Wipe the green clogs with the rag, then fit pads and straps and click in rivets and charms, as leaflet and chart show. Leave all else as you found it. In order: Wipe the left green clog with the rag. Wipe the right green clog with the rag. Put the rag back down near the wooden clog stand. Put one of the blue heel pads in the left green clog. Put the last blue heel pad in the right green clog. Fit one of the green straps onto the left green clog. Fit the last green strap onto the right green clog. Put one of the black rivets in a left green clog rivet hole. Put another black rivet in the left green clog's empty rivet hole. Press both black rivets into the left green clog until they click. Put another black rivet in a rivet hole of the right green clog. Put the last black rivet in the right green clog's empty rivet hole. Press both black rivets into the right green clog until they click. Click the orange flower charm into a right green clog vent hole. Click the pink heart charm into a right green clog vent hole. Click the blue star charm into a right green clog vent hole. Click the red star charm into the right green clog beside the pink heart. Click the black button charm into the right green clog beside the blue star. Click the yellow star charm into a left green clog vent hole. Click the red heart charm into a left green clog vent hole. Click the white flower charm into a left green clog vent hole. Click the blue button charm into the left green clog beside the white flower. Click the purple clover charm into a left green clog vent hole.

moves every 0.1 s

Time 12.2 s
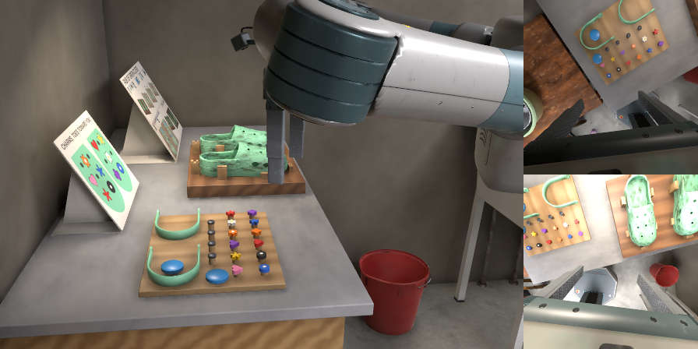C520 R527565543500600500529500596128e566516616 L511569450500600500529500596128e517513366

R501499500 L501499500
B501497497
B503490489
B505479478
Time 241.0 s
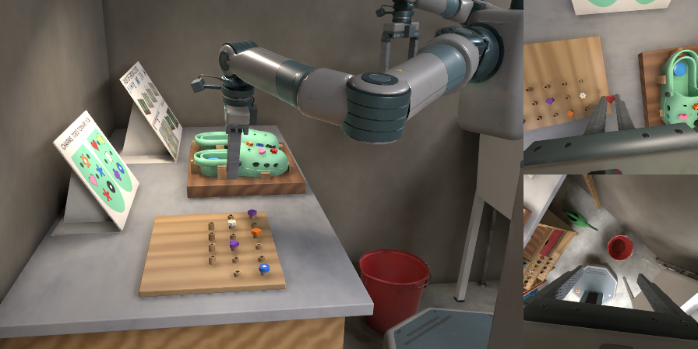C520 R615565678500600500580500560128e690515714 L483596523491598515491484598020e547542449

L492480568508500505500e467492525
L493480569508500505500e467491527
L495481569509501505500
L496483570509501505500
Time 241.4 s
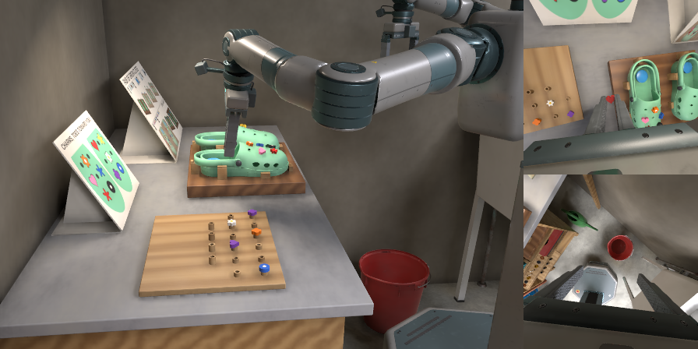C520 R615565679500600500580500560128e691516714 L480590547486596523492475597020e536539458

L498484570509500504500
L499486570508500504500
L500487570508500504500
L502489571508501505500
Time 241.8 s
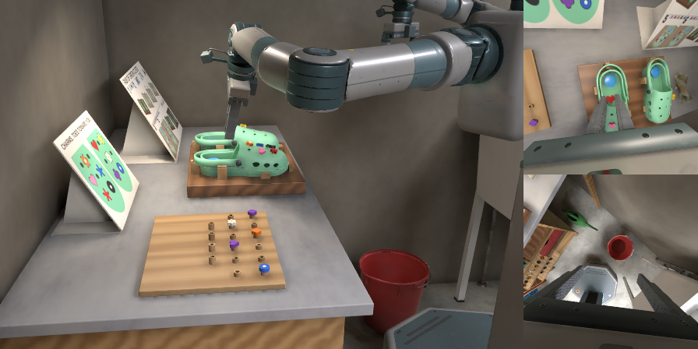C520 R615565679500600500580500560128e690516714 L479586571481593532493466594020e525534469

L504491571508501505500
L507494570508500504500
L510497570507500504500
L513503567506500503500e476487546
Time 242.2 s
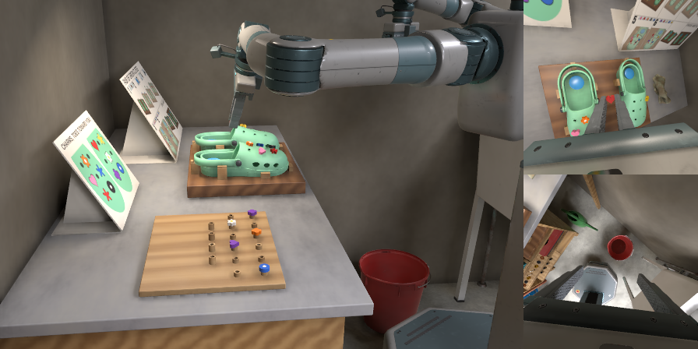C520 R615565678500600500580500560128e690516714 L481585595477589539495459591020e516530483

L517509562506500503500e479488543
L519513552505500503500
L518513539504501502500
L514510526503501502500
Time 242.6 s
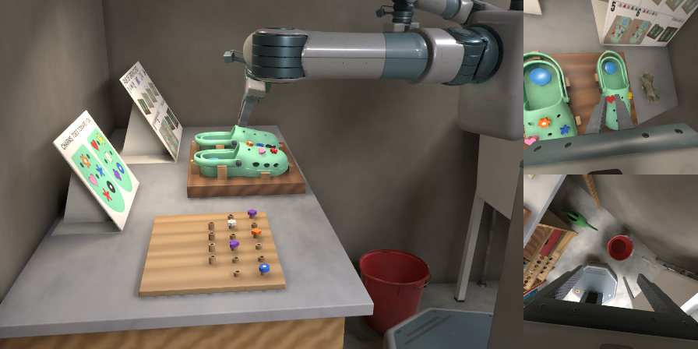C520 R616565679500600500580500560128e690516714 L486589612475586544497454589020e509526497

hold
hold
hold
L502499500
hold
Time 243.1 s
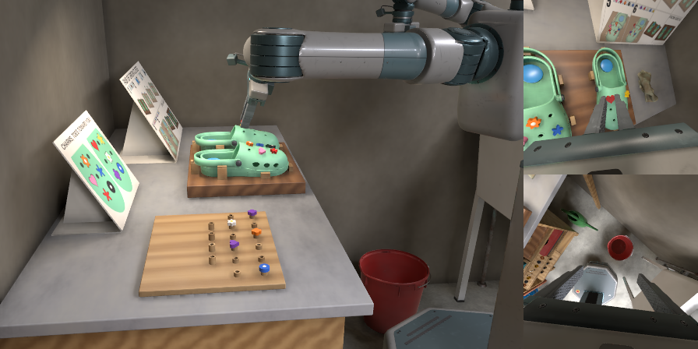C520 R615565678500600500580500560128e690515714 L488590614474586545497453588020e508526499

L502500501
L503505503
L504511505500499500500
L503513507
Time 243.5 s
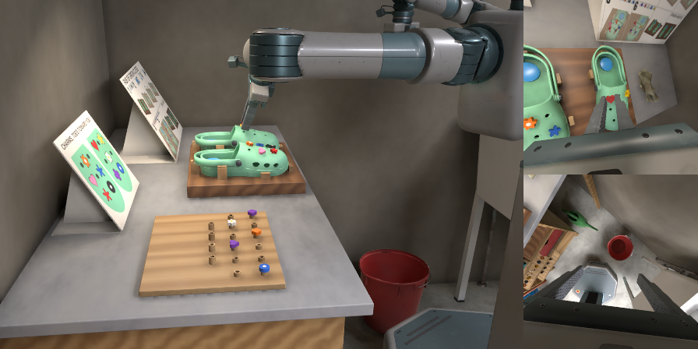C520 R616565678500600500580500560128e690515714 L488593615474586545497453588020e508527500

L501513507
L500510506
L499509505
L499508504
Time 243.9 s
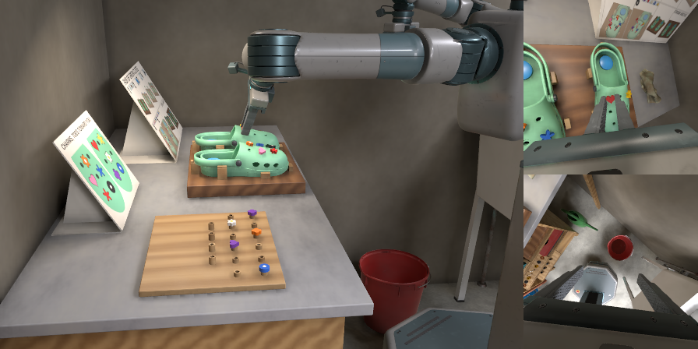C520 R616565678500600500580500560128e690515714 L488596618474585545496453588020e507527503

L499507504
L499508504
hold
hold
hold
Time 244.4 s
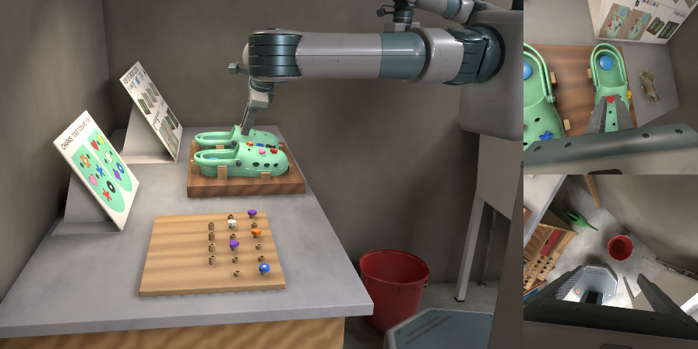C520 R616565678500600500580500560128e690516714 L488596618473585545496453588020e507528503

L501503500
L502499498
L503498498
hold
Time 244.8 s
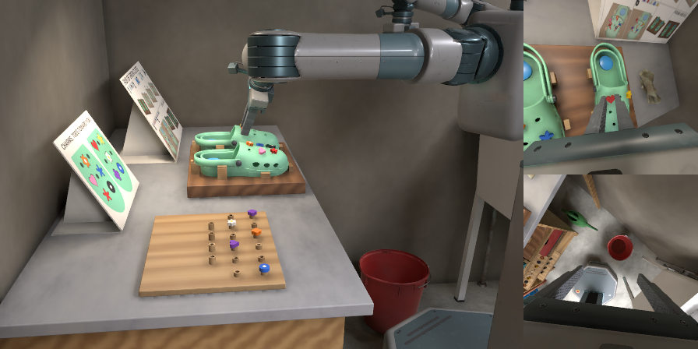C520 R615565679500600500580500560128e690516714 L488596618474586545496453588020e507528503

hold
hold
hold
hold
hold
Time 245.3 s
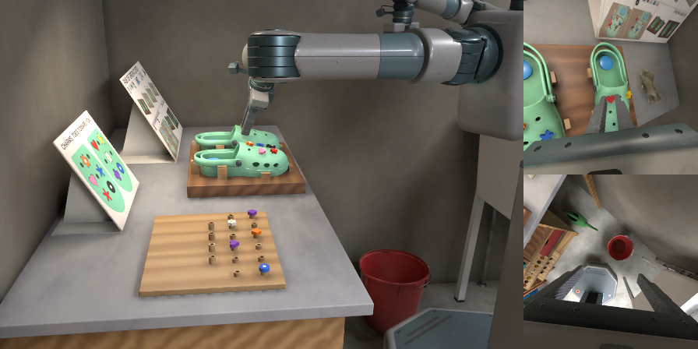C520 R615565679500600500580500560128e691515714 L488596618474586545496453588020e507528503

L501498499500500499510
hold
hold
hold
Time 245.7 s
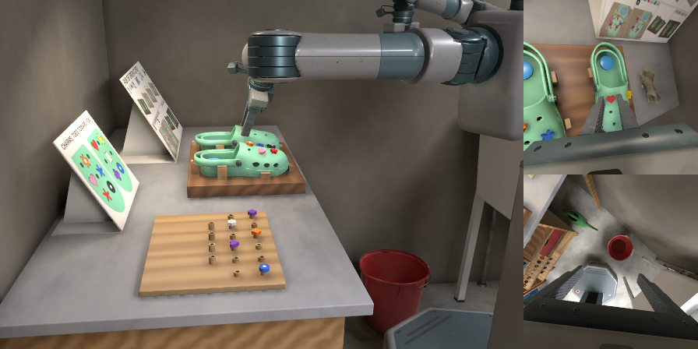C520 R616565678500600500580500560128e690515714 L488596617475586545496453588030e507528502

L502497499
L503490495
L505480488499500500500
L504469476498500499500
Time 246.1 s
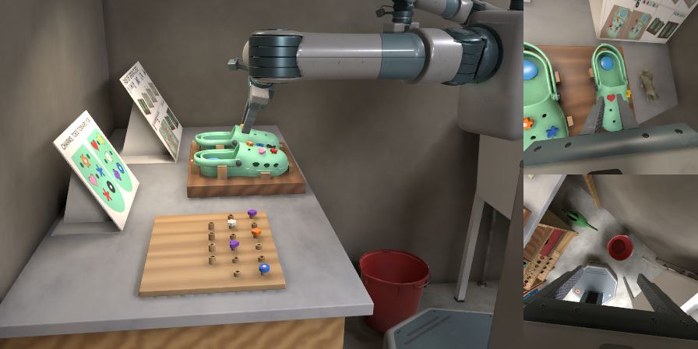C520 R615565679500600500580500560128e690515714 L488593615475586544496453588030e508527501

L502464465496500498500
L500467451494500497500
L499474441493500497500
L498484433492500496500
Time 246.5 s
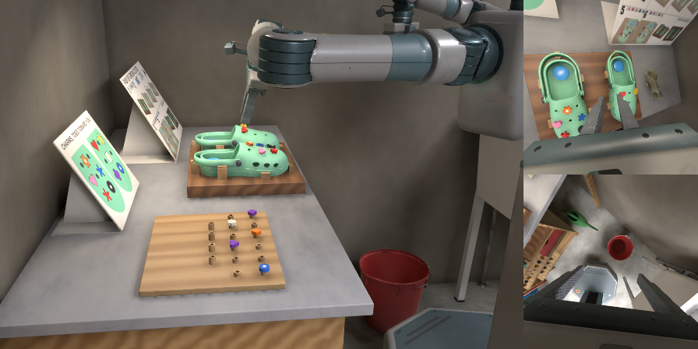C520 R616565678500600500580500560128e690515714 L488582599477589539494459591030e512527490

L498493430492500496500
L499502428491500495500
L499507428491500495500
L499512428490500495500
